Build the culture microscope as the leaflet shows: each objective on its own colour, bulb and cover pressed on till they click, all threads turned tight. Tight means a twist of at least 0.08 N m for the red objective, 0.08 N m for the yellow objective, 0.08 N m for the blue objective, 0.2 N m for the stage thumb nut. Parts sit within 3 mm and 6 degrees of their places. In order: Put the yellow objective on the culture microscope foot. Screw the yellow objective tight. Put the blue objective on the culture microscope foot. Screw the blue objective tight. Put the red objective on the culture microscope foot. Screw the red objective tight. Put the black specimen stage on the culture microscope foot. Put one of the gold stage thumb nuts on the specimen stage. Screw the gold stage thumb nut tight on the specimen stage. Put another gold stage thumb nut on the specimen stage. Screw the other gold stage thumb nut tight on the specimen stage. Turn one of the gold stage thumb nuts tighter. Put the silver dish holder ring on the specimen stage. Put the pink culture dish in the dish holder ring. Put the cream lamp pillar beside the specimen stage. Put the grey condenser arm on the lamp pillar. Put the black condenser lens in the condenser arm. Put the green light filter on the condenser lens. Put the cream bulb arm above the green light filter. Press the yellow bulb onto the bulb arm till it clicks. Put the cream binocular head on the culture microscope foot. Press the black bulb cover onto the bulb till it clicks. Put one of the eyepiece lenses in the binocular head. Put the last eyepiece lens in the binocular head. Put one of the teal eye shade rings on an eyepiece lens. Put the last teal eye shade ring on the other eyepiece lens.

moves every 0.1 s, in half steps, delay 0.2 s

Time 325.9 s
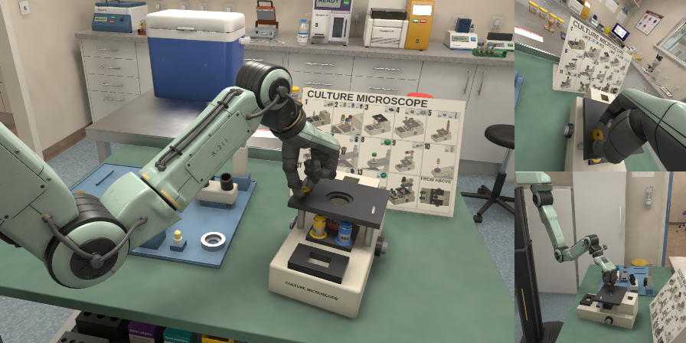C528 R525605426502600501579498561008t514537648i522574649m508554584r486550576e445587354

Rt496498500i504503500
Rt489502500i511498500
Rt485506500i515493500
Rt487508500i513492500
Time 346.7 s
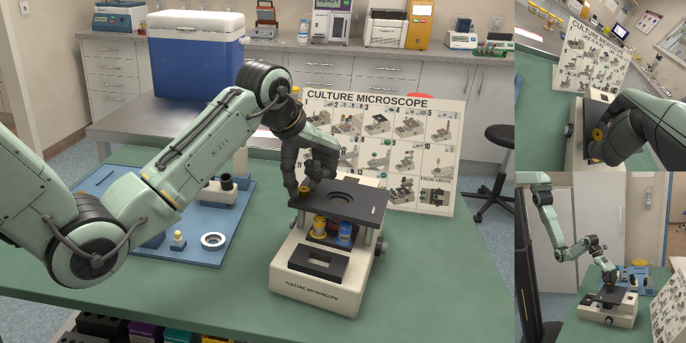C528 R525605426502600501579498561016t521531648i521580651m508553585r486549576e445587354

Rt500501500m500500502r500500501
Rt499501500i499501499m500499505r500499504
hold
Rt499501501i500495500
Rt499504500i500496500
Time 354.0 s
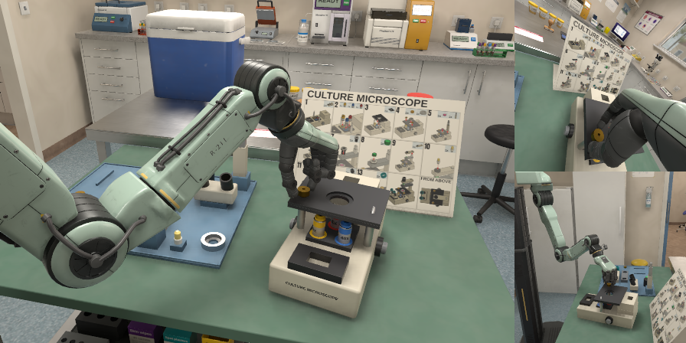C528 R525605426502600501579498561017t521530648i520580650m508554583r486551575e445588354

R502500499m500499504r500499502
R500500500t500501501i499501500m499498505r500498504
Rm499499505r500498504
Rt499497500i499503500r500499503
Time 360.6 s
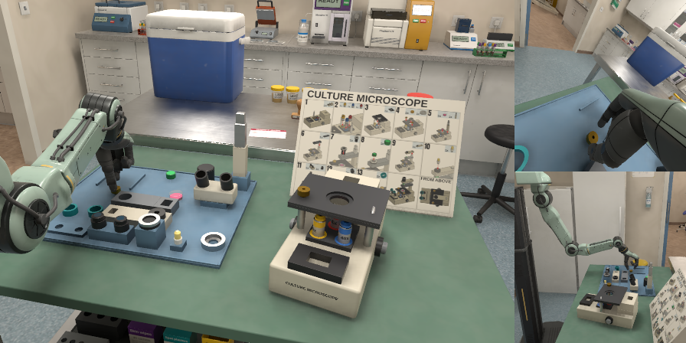C528 R407636482500600500483500599021t519528648i520584650m508552589r486549580e411589368

R500518500
Rt500504500i500495500
Rt500503500i500495500
Rt500503500i501495500
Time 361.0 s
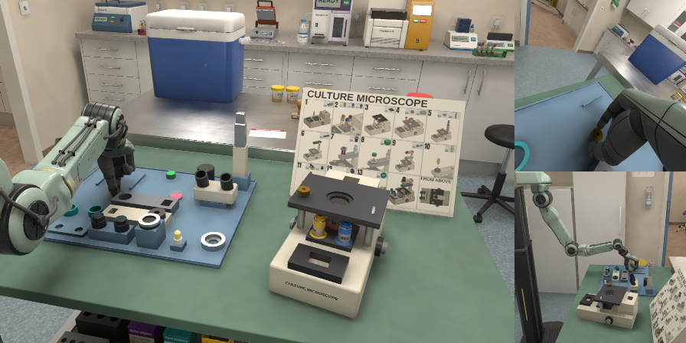C528 R407640482500600500483500599015t520532648i520580650m508552589r486549580e411589367

Rt500503500i501495500
Rt500504500i501495500
Rt500501499i500497499
Rt500506499i500494498m500500498r500500498
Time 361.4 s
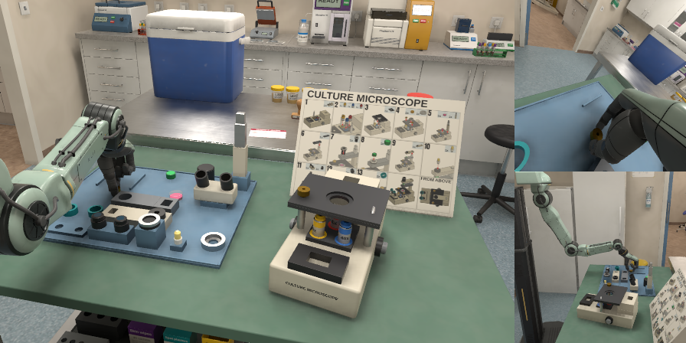C528 R407640482500600500483500599010t520535649i521575651m508552589r486549580e411589367

Rt501510497i501490496m501500496r500500496
R500498500t501512497
R500482500t501512497i502490497m500500496r500500497
R504462498500502500500m500500496r500500497
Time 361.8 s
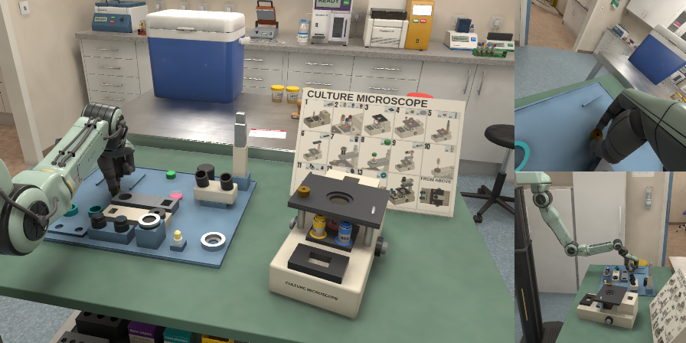C528 R407640482500600500483500599009t520535648i521574650m508553586r486549577e411589367

R521444489500506500500m500500496r500500497
R545434478500510500500i501489497m500500496r500501497
R567438469500516500500m500500496r500501497
R583450461498520501500
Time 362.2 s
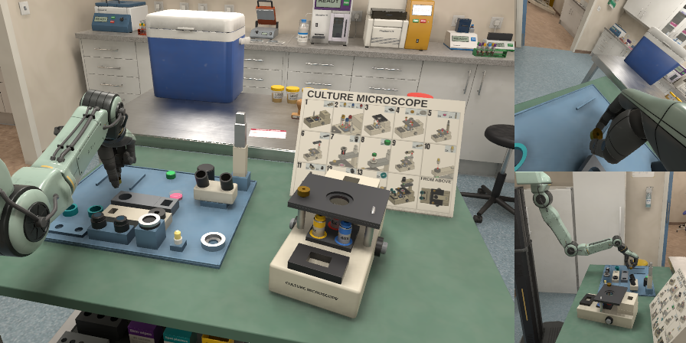C528 R410631480500600501486499599008t520536648i522574650m508553581r486549573e412589367

R593460458497522499500m500501497r500501497
R595462457499522498500
R595466457500522500500
R595468457498524501500m500500499r500501498
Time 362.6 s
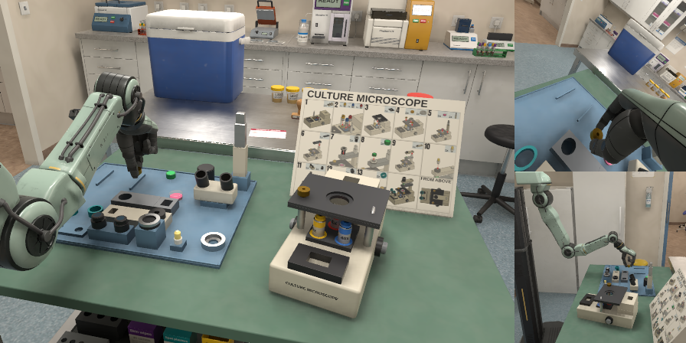C528 R428620472500600501501499600009t520536648i521574650m508553577r486550569e416591363

R595468457497524499500
R596470454499522498500
R596470454499522498500
R597472456499524498500
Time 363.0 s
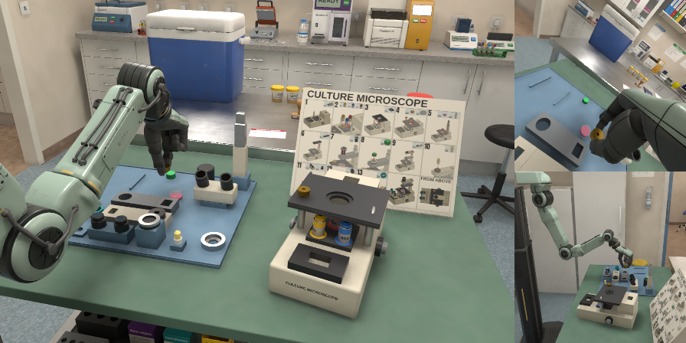C528 R449613463499600501518499598009t520536648i521574650m508554576r486552567e421592359

R597472456499524498500
R595474457497524499500
R595476457497522499500
R595476457499522498500
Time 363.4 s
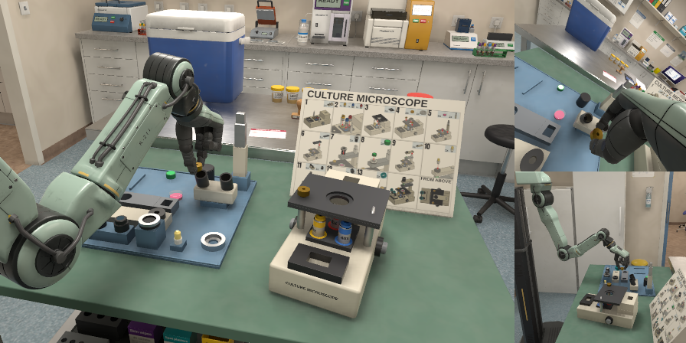C528 R470606453500600501535499594009t520536648i521574650m508554576r486552567e426592357

R595476457500524500500
R596478454500524500500
R597478456499524498500
R597480456499524498500
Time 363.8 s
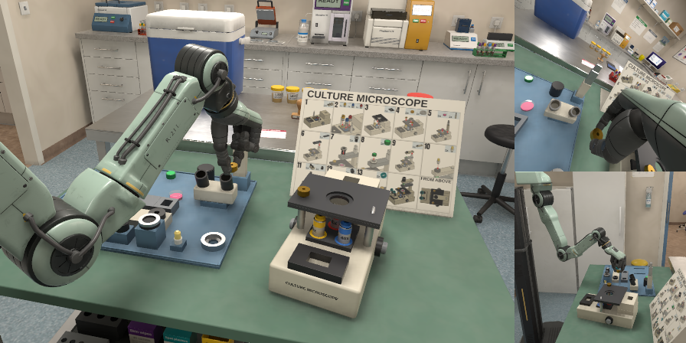C528 R491601443499600501551499586009t520536648i521574650m508554576r486552567e434590357

R597482456499524498500
R596484454499522498500
R597484456499522498500
R595486457499524498500
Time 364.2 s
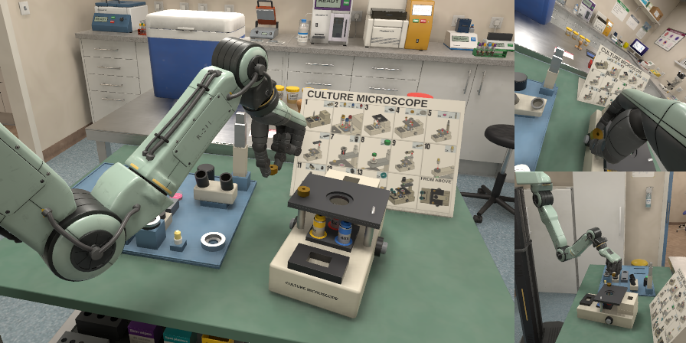C528 R512597433500600501566499575009t520536648i521574650m508554576r486552567e443587357

R595486457499524498500
R596488454501524497500
R597492453501524497500
R594496455499524498500
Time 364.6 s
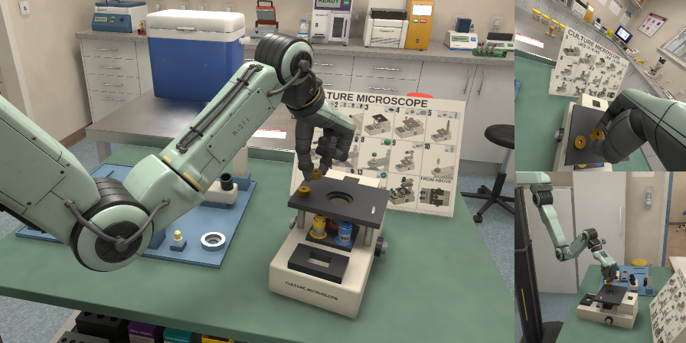C528 R533594424500600501578500563009t520536648i521574650m508554576r486552567e453583357

R588510461499522498500
R575526467501518497500
R545532478501512497500
R518530491
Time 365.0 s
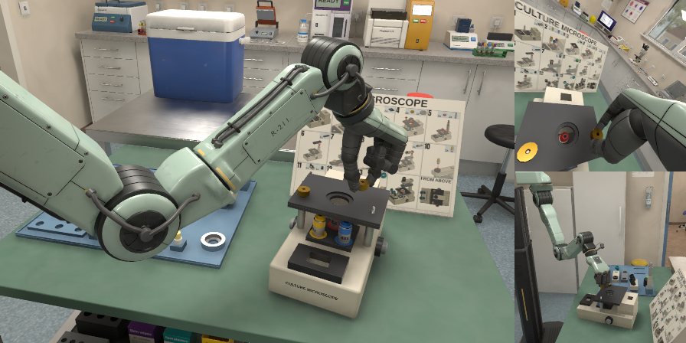C528 R553595414500600501587500549009t520536648i521574650m508554576r486552567e463577356

R504520498
hold
hold
R498500501
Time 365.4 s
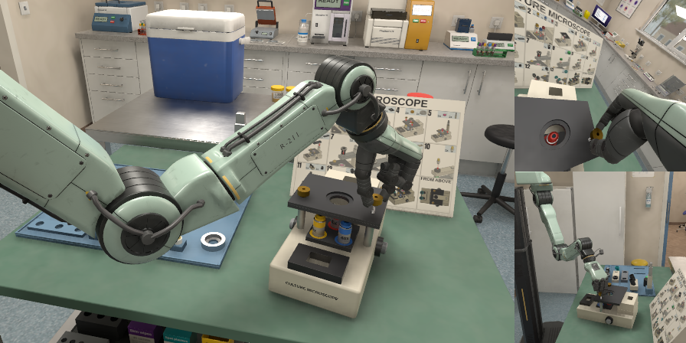C528 R558601412501600501589499545009t520536648i521574650m508554576r486552567e464577354

hold
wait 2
R498502501
R498506501
R498510501
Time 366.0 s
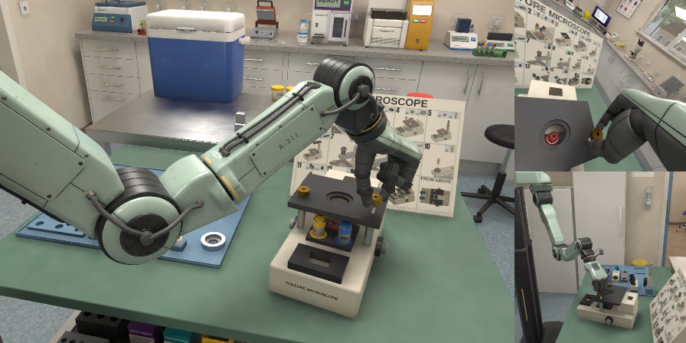C528 R558601412501600501589498545009t520536648i521574650m508554576r486552567e464577354

R498510501
R498510501
R497512499
R499510498
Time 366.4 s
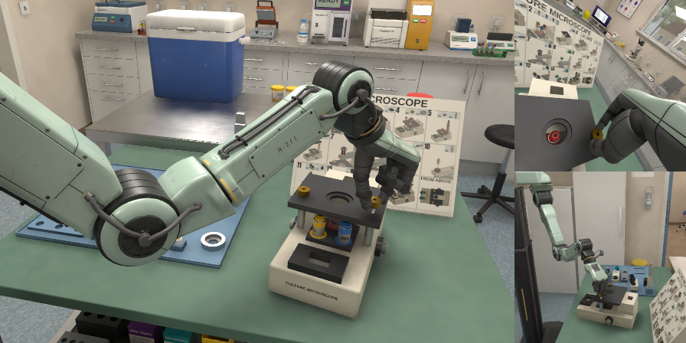C528 R558602412501600501589498545009t520536648i521574650m508554576r486552567e463578354

R500504500
hold
hold
Rt501506499i501494499m500500501r500500501
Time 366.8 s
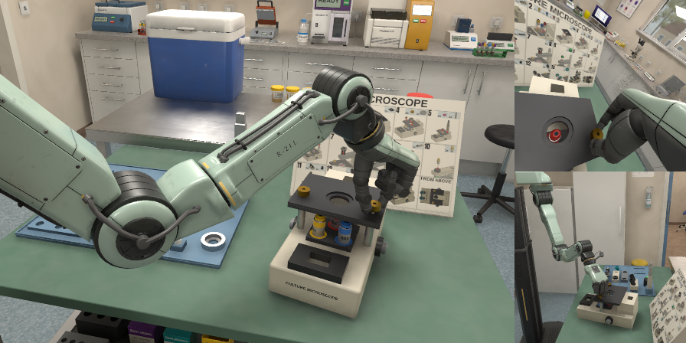C528 R558604412501600501589498545008t519537648i521574650m508554576r486552567e462578354

Rt500499500i500502500m500500502r500499502
Rt500495500i501505500m500500503r500499503
Rt495496500i504503500m500500503
Rt489500500i510499500m500500503r500500502
Rt485506500i514494500r500500502
Rt487509500i512492500m500500502
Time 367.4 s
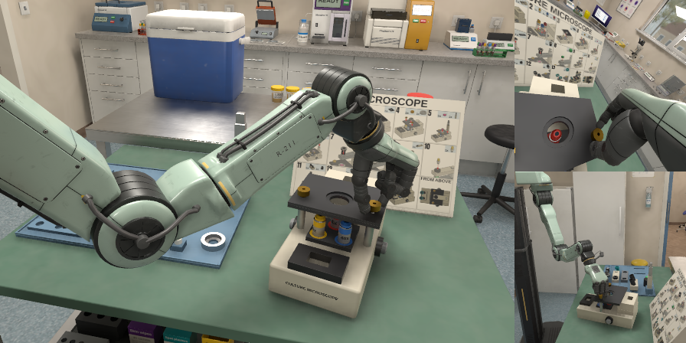C528 R558604412501600501589498546015t516532648i524579650m508554579r486551570e462578354

Rt494509500i505493500m500500502r500500502
Rt502508500i499492499
Rt507508499i495492498
Rt508505499m500500501
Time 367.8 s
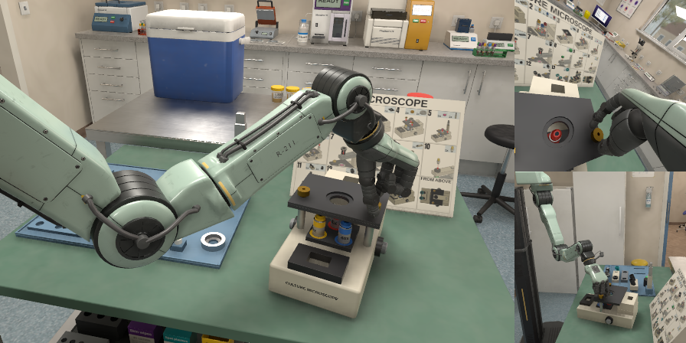C528 R558604412501600501589498546001t502542649i537570650m508553582r486551572e462578354

Rr500499501
Rt507503500i496496498
Rt508503500i495497498m500500501
Rt510503499i494497498
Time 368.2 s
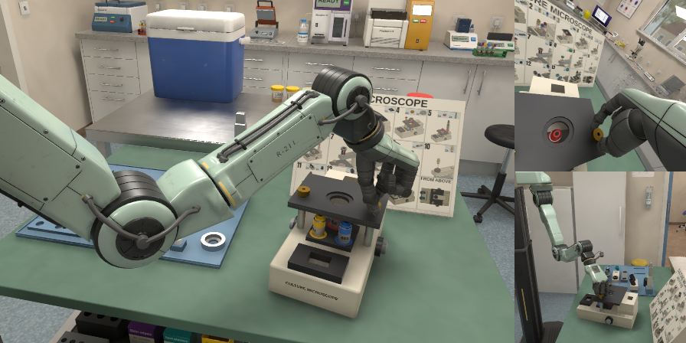C528 R558604412501600501589498546000t505543648i534568650m508553583r486550573e462578354

Rt511503499i494496498
Rt512504498i494496498
Rt511505498i494495498
Rt509507498i495494498
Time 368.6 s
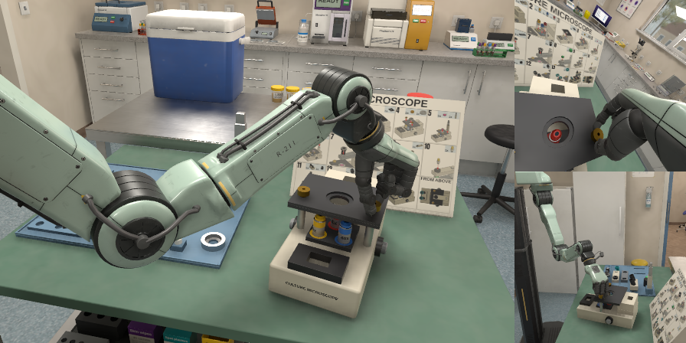C528 R558604412501600501589498546006t510538648i528573650m508553584r486550574e462578354

Rt504500500i496500500
Rt503498500i499502500
Rt502496500i500504500
Rt499497499i503503499r500500501
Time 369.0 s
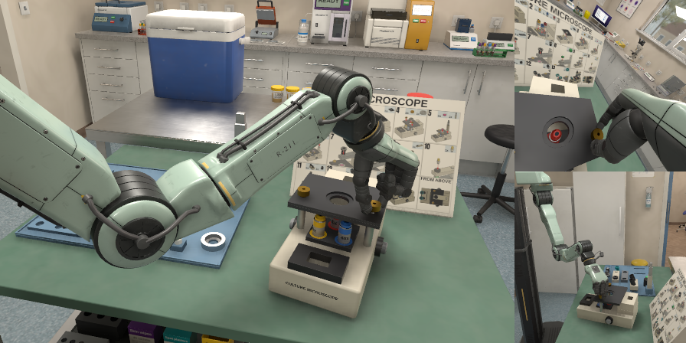C528 R558604412501600501589498546010t518535649i521576651m508553584r486550574e462578354

Rt492500500i507501500
Rt486504500i512496500
Rt485508500i513492500
Rt491509500i509492500
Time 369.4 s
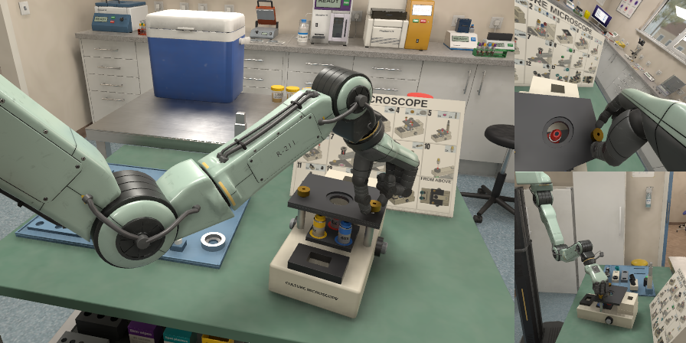C528 R558604412501600501589498545014t513533648i527578650m508553584r486550575e462578354

Rt499509500i502493499
Rt505509499i496492498
Rt507508499i494492498
Rt507504500i496495499
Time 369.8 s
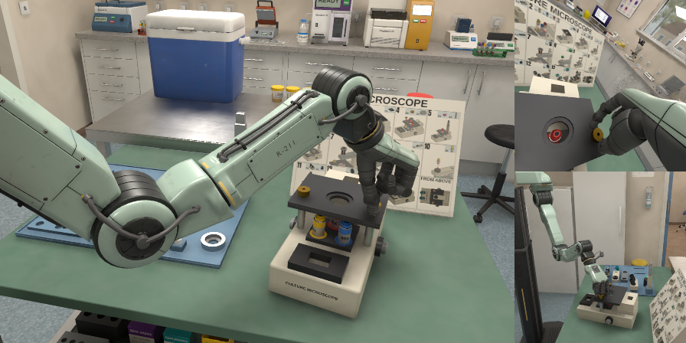C528 R558604412501600501589498545000t503543648i537568650m508553584r486550575e462578354

Rt507503500i496495499
Rt508503499i496496498
Rt510503499i495497498
Rt511503499i494497498
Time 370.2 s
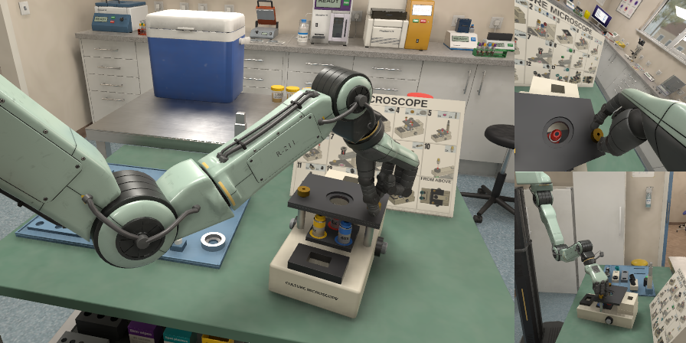C528 R558604412501600501589498546000t505543648i533569651m508553584r486550575e462578354

Rt511504499i493496498
Rt512505498i494495497
Ri495494498
Rt509507498i497493498
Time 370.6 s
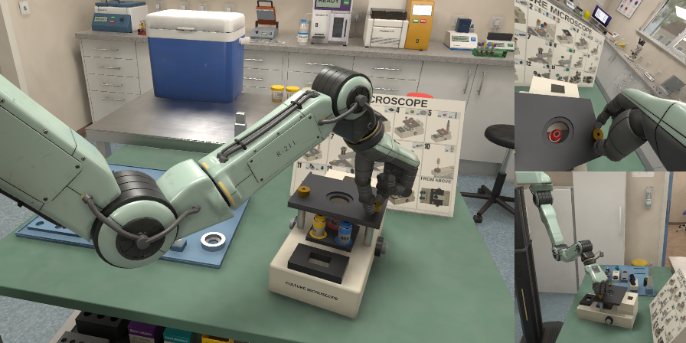C528 R558604412501600501589498546007t512538649i526574651m508553584r486550575e462578354

Rt504499500i498501500
Rt502496500i499504500
Rt500496500i501504500
Rt494498500i505502500
